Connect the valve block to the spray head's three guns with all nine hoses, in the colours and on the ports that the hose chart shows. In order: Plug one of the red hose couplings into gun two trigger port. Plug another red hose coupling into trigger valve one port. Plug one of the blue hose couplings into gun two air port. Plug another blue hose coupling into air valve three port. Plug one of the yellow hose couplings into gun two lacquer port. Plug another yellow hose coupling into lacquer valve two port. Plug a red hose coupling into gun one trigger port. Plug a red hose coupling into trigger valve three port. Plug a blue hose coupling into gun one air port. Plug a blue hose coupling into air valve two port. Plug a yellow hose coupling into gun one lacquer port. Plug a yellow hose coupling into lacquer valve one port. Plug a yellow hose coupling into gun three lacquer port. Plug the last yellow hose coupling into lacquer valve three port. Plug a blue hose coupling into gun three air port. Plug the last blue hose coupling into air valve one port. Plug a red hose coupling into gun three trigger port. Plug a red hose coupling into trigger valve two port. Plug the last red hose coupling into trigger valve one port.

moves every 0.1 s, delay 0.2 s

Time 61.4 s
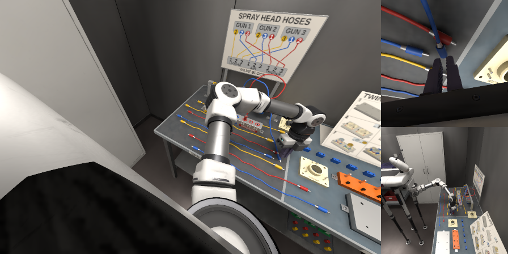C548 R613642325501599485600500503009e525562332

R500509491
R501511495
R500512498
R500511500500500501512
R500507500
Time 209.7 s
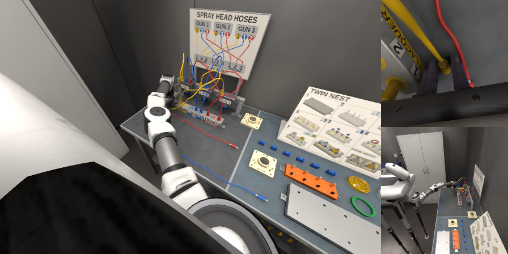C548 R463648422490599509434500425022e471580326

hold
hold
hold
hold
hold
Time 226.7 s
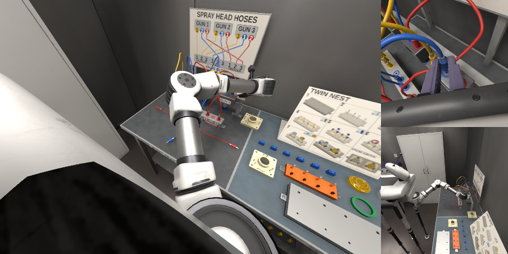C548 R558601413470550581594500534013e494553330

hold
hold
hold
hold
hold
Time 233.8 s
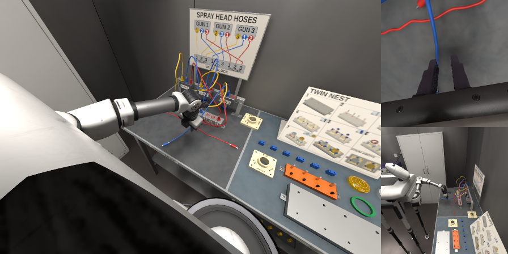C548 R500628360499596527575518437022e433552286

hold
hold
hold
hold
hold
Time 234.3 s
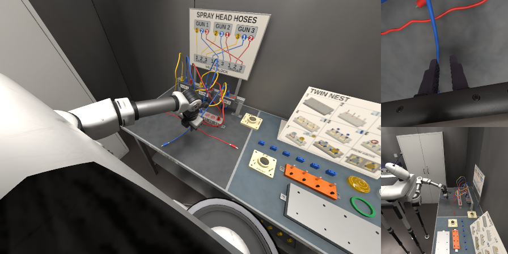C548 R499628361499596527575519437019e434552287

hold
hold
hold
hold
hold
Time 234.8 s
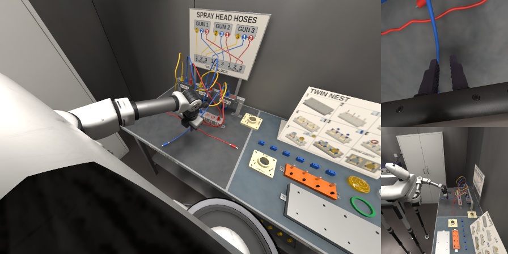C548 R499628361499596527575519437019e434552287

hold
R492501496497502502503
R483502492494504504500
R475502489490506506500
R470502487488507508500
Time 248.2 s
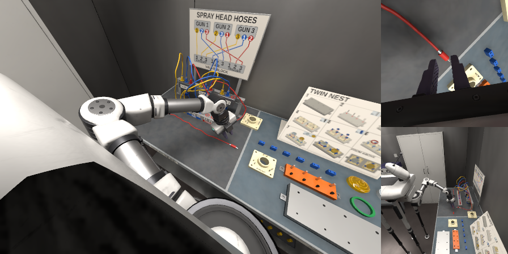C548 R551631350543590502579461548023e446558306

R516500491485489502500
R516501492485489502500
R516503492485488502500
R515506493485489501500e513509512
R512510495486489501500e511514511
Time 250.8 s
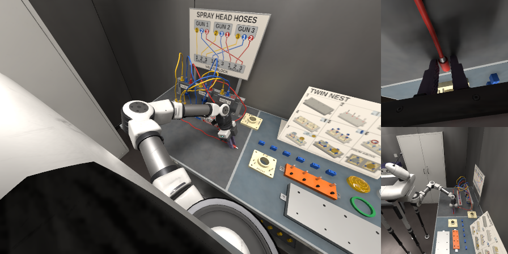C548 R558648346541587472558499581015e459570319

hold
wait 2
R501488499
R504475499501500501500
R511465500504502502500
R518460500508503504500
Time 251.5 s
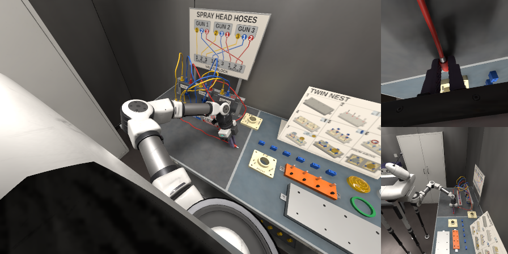C548 R559645345541587472558499581013e459569319

R525458501512504506500
R529459502514506507500e528463505
R531461502515506507500e529479508
R532462503516506507500e526493510
R531461504516506507500e528497511
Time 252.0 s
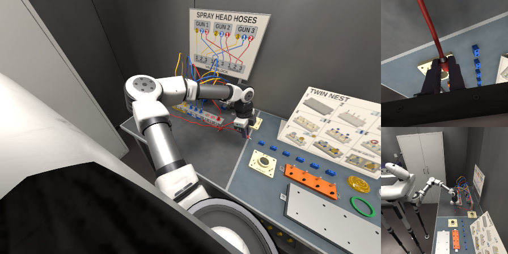C548 R570624346530594487565490575013e469551321

R530461504516506507500e531495510
R528462505516506507500e532493508
R525464507516507506500e531497508
R519468511516508505500e525504508
R513472514516509505500e518500504
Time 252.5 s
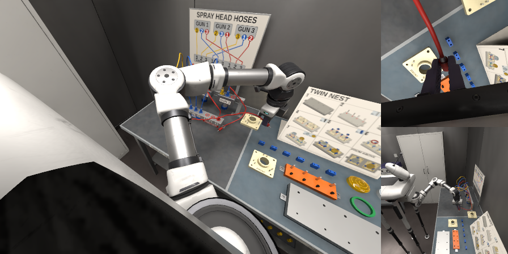C548 R586603348518598513575478563013e485547326

R504477518515510504500e507494499
R496482522514511503500e495500499
R484491528512513501500e479516501
R473501532510514499500
R465509533508513498500
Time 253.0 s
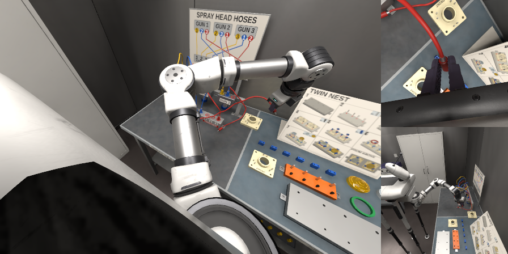C548 R589590358516592536586469540013e491547328

R462513531506513498500
R462515530504512498500e458518487
R462517530504511499500e461516485
R461517531506510500500
R463517531509510502500
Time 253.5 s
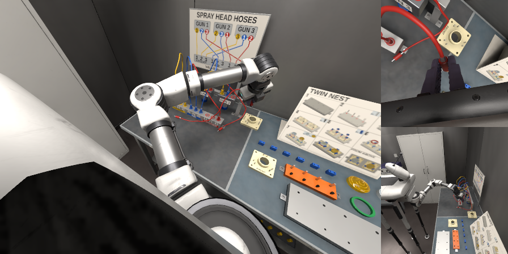C548 R571596375529586541592463514013e470558324

R470514529512508504500
R479511525514505507500
R490505518516501509500
R500500511516498509500
R508496506515496510500
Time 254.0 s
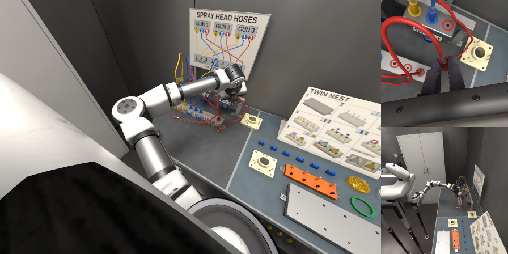C548 R555603390529579554595470494013e458565318

R512494504515495510500
R513493504515495510500
R513494506515494509500
R513494511515494509500
R513495517514495509500
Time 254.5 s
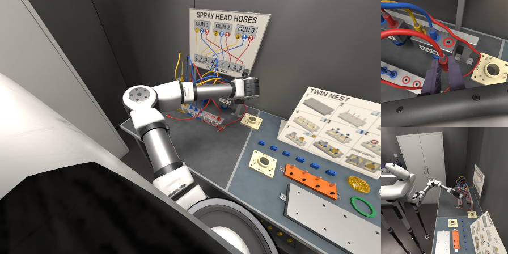C548 R561601393509562578599490496013e468558323

R509499525510497506500
R504503532506498503500
R501504530
R500503522
R500502512
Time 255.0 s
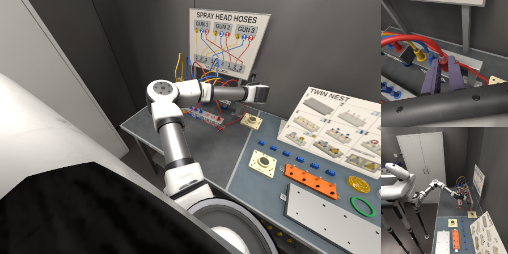C548 R564600405499550587600500502013e479558327

hold
hold
hold
hold
hold
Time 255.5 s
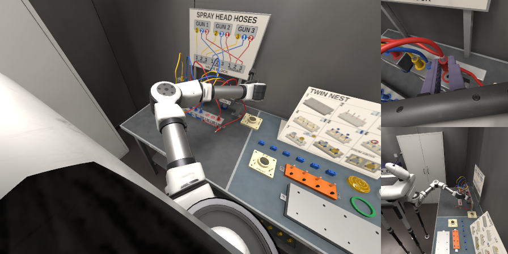C548 R565601410499550587600500501013e481560328

hold
hold
hold
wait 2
R499505498500500501500
R498511496
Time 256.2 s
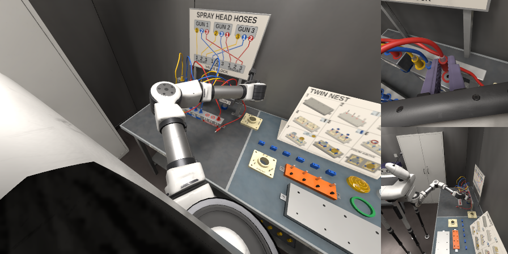C548 R565601410499550587600499501013e481560328

R498512497e499502500
R499510499
R500508500
R499509500
hold
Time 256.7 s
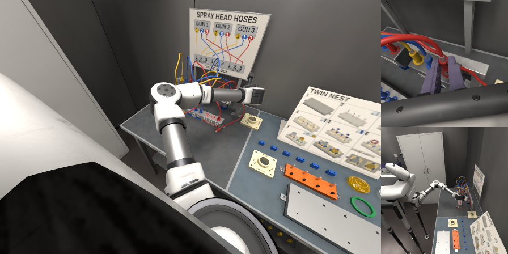C548 R564605409499549587600500501013e480561328

hold
R500504501
hold
hold
R499507501
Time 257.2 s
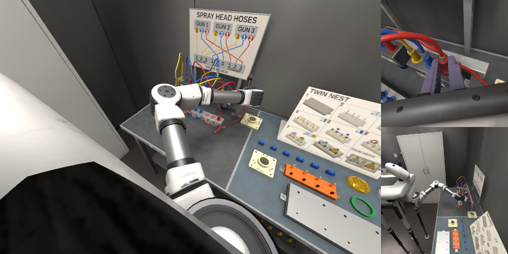C548 R564607409499549587600500501013e481562329

R499510500
R499513500
R499515500
R499518501
R499516501
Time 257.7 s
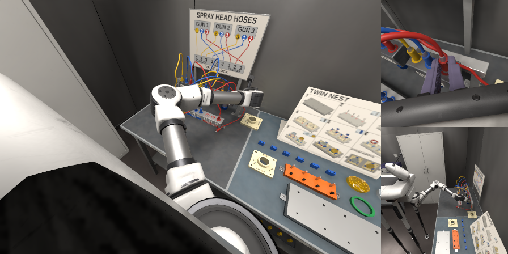C548 R564607409499547588600500501013e481563329

R499517501
hold
hold
R500507501
R500498501
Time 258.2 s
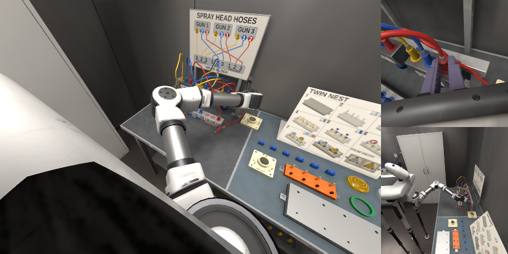C548 R564608409499546589600500501013e481564330

R499496500
R499496500
hold
hold
R500498500
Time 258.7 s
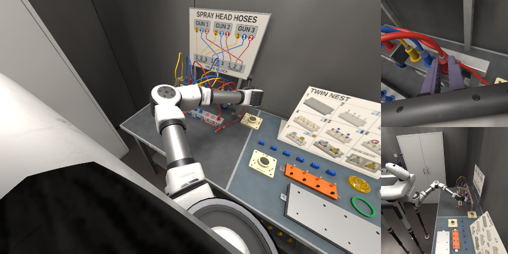C548 R564608408499550586600500501013e480562328

R500500500501500500510
R499501500501500500509
hold
R500501499
R501501497
R501498489
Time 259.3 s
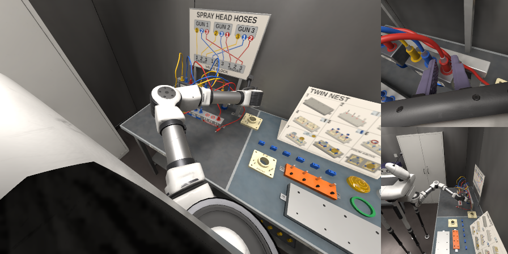C548 R564608409499550587600500501023e480563329

R500495478e494490496
R499493465499501501500
R497494459497503502500
R493502465493507503500
R488510475489510505500
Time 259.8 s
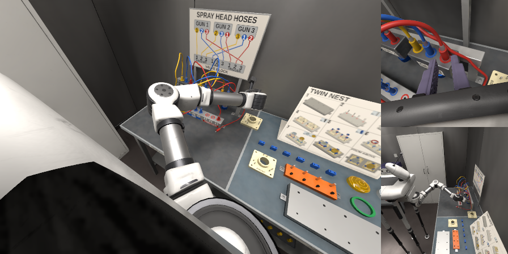C548 R564606399499550587600501500022e478559327

R486515482488512505500
R486516486488512505500
R486516488488512505500
R486515489488513506500e482493487
R486515489487513506500
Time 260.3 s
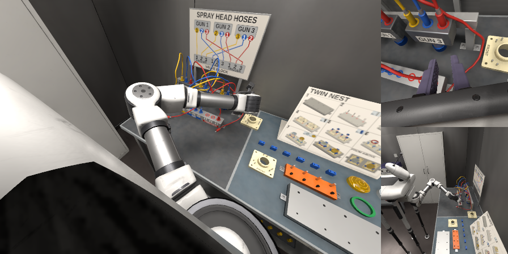C548 R558611386509564576598507482022e466557321

R486515488487512505500
R486515488488512505500
R485515488488512505500
R485515488488512505500
R485515488488512505500
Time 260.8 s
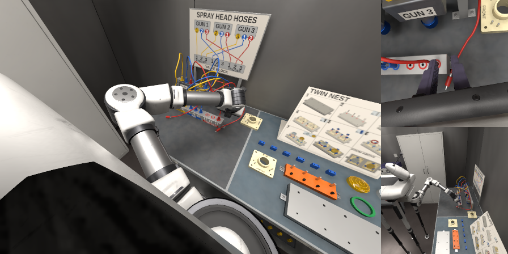C548 R551619380517581557590511458022e457554315

R485515487488513505500
R485515487487513505500
R485515488487512506500
R486517489488512506500
R491524492490511505500
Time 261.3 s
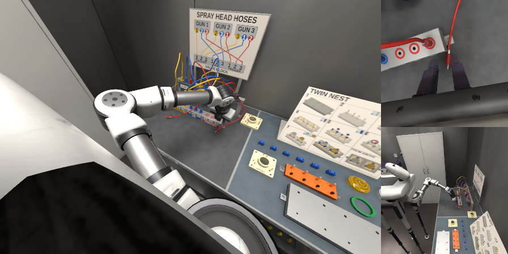C548 R542627373519592533577507436022e452556311

R497530497492509503500
R502527502495505502500
R504520505
R503510503
R501503501500500500500
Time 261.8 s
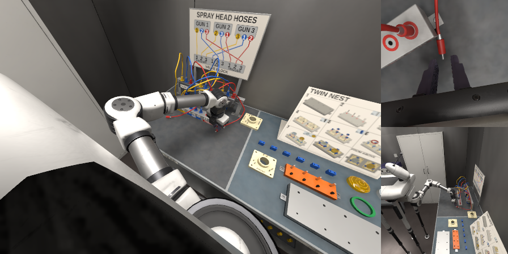C548 R539640370516598514564501423022e454563315

hold
hold
R503503503501503499500
R506507506502505497500
R506510507502505497500
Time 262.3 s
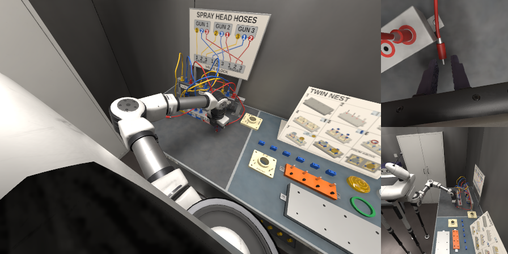C548 R540643372517598514563501422022e456565316

R505512505502504498500
R503512503
R501511502500501499500
R500506501
R500502500500500500500
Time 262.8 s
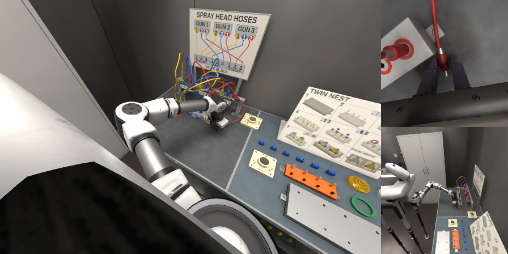C548 R542648374521597515558501419022e456569317

hold
R500500500500500500478
hold
hold
hold
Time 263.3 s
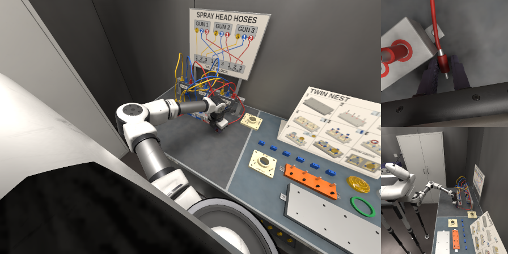C548 R542649374521597515558500419022e456571317

hold
hold
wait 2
R496494494500498500500
R493489488500496501500
R496490483499492501500
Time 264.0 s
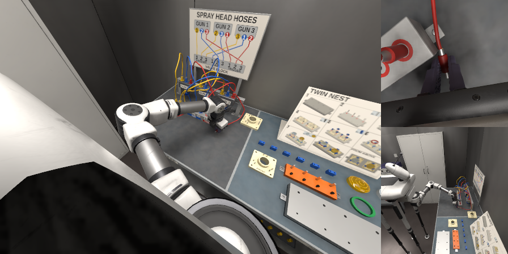C548 R542649374521597515558500419014e456571317

R503495480498488501500
R508499478498485502500
R509500477498484502500
R508500478498484502500
R508500478498485502500
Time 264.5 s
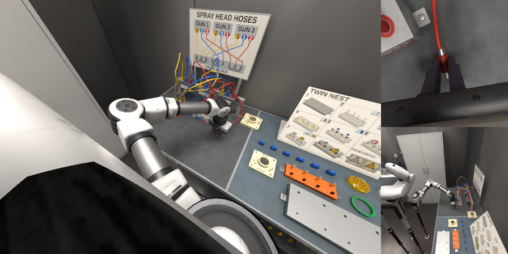C548 R543645362515597517575500434014e455564316

R508501481499487502500
R506503485499489501500
R504507490499493500500
R502510495499497500500
R501507498
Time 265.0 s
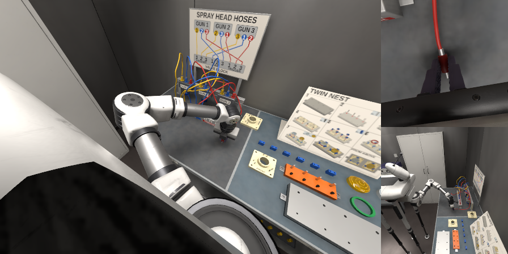C548 R546646354509598517588500452014e458561317

R500503499
hold
hold
R500500501500499500510
R500500500500499500509
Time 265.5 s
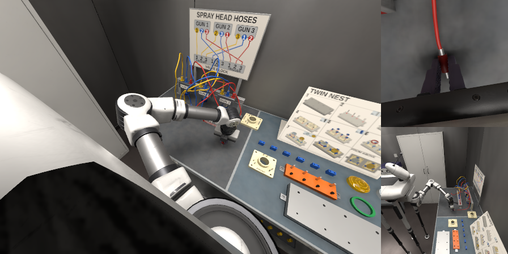C548 R547649353509598517588500453014e459563318

R500500500
hold
hold
hold
R500498500
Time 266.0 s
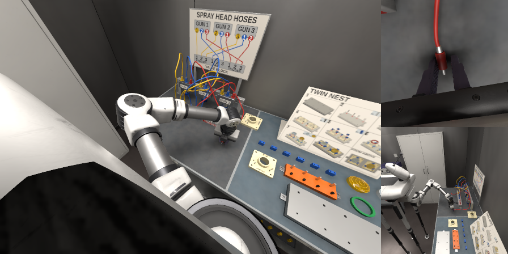C548 R547649353509598517589500454023e459563318

R499487499
R496476498500501501500
R485470501500506502500
R472472504499512503500
R461482507498515505500
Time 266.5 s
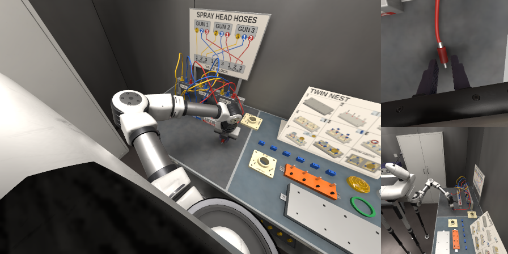C548 R545642352508598517588501452023e458560317

R456492509498517506500
R455497511498518506500
R454497512498519505500
R452497513499519506500
R452498514499518506500
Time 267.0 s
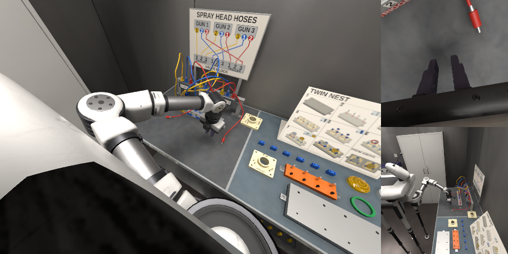C548 R523635357503599513569507428023e447554306

R450499516498518506500
R449499518498518506500
R449499521499518506500
R451498524499518507500
R454498528499518508500
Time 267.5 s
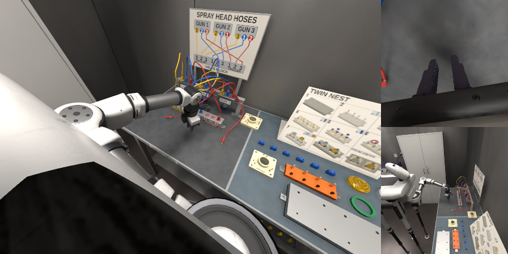C548 R497634366497599510540511409023e439555296

R457498531500518508500
R459497533500518508500
R460497535500518509500
R462497537501517509500
R465498537501517509500
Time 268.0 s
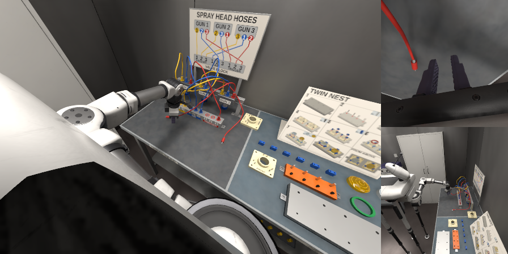C548 R471633384485598512503513401023e439557298

R472507535500516508500
R482516530501514507500
R495521519501508505500
R504519508501503502500
R506511502
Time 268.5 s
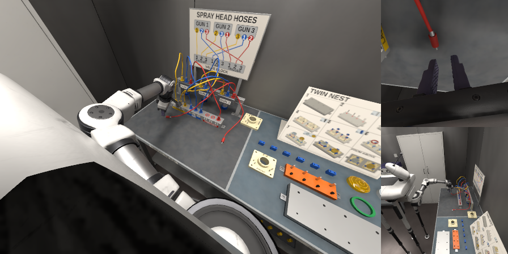C548 R458637400477596518477512403023e444561304

R503504500
hold
hold
R502502501499501497500
R505504502498503493500
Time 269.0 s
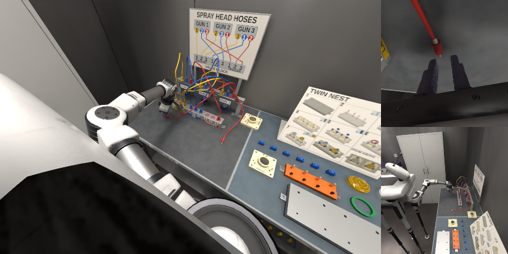C548 R459641401476595518476513404023e445564306

R507507503497504489500
R507509503496505487500
R507510502497505489500
R506510502498503491500
R505511501499502495500
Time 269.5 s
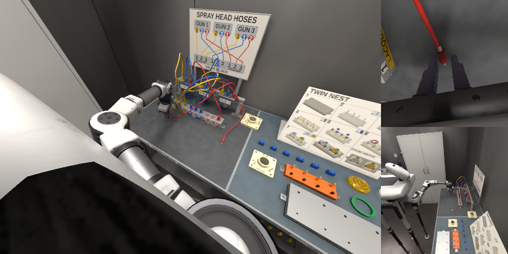C548 R462644402493599514472512405023e444569307

R504512501499501498500
R503508500
hold
hold
R499500500500500500478
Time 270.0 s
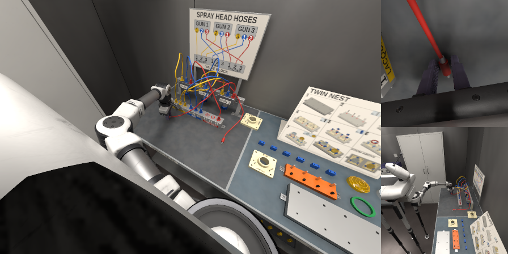C548 R464649402500599513470512405023e445574308

hold
hold
hold
hold
hold
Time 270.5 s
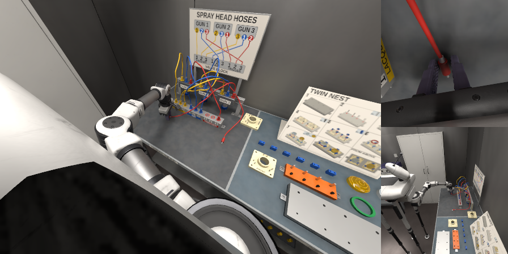C548 R464649402500599513470512405017e445574308

hold
hold
R500487500500499499500
R502475499501498498500
R509472493502496493500
R518477487504493488500
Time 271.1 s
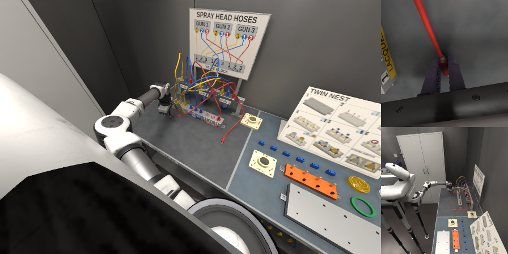C548 R464645402500599513471512405014e445573307

R523484484504491485500
R525490484504490485500
R526493484505490484500
R526494484505490484500
R527494485504490484500
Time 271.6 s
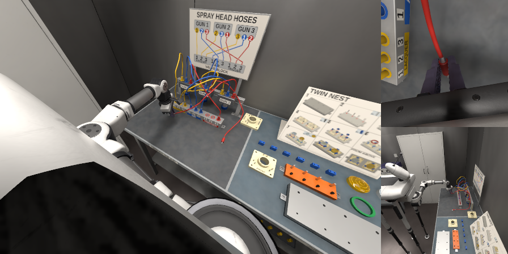C548 R475636395520596521490524403014e436571298

R529493486504491484500
R532494487504491484500
R535494488504491484500
R540494490503491483500
R544494492502491483500
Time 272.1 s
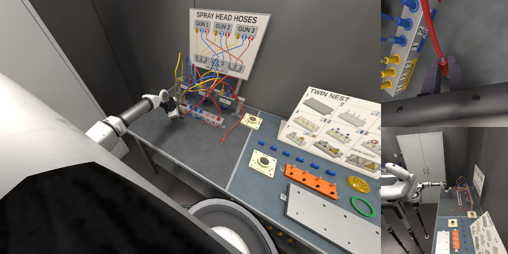C548 R491632387542584534515531406014e429577286

R545495494502492483500
R543495496502493483500
R536495497502493482500
R528495497501493482500
R520496497501494482500
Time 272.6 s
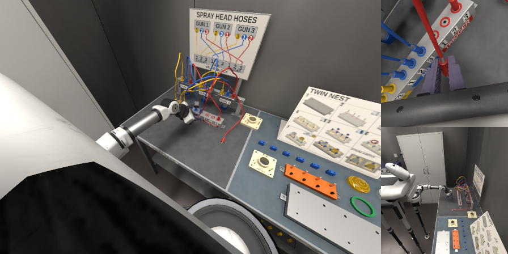C548 R515629383561564546541525412014e427588282

R515496498501494482500
R510496499501494482500
R509495500501495482500
R513496504501495482500
R518498509501495484500
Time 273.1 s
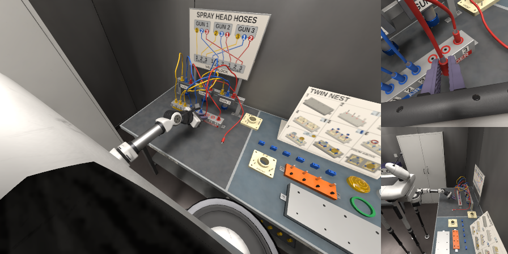C548 R523626383574541554556509418014e428604276

R525502515501496489500
R528505520501498494500
R525505519
R518504515500499499500
R509501508
